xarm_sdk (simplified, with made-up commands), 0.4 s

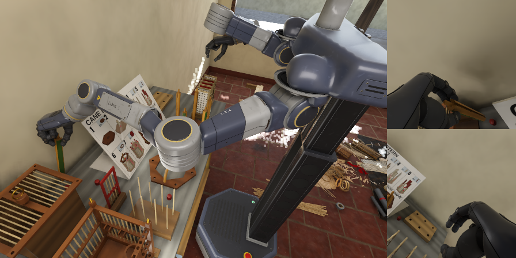R 409 -361 336, 36 7 -93, 91 19 36, 30, tips 15 24 124, 24 70 125, 6 69 125, -10 40 66, -21 39 60. L 729 373 245, 13 19 -97, -93 -32 -19, 13, tips 14 -32 124, 24 -62 125, 6 -57 124, -10 -43 56, -22 -42 51. Base. Camera 209 693 735, 18 -74 -65, -95 -31 9
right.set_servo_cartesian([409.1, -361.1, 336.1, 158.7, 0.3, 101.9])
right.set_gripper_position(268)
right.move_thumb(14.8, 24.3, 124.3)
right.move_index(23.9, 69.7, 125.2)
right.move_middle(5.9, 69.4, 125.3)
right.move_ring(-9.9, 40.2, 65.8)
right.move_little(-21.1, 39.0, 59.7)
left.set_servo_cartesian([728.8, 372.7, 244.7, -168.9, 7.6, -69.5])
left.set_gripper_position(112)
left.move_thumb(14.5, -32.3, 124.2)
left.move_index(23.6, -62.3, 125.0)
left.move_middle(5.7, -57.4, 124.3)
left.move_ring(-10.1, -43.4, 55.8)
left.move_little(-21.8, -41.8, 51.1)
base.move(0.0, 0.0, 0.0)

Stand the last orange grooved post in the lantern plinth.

right.set_servo_cartesian([409.0, -361.3, 336.0, 158.7, 0.3, 101.9])
right.set_gripper_position(267)
right.move_thumb(14.5, 24.1, 124.3)
right.move_index(23.9, 70.4, 125.2)
right.move_middle(5.8, 69.1, 125.1)
right.move_ring(-9.9, 40.3, 65.3)
right.move_little(-20.8, 38.9, 59.8)
left.set_servo_cartesian([729.0, 374.3, 235.9, -168.2, 7.3, -68.6])
left.set_gripper_position(0)
left.move_thumb(15.5, -43.2, 121.2)
left.move_index(22.9, -57.8, 124.3)
left.move_middle(5.6, -53.6, 123.2)
left.move_ring(-10.3, -43.7, 55.5)
left.move_little(-21.4, -41.8, 51.1)
base.move(0.0, -0.1, 0.0)
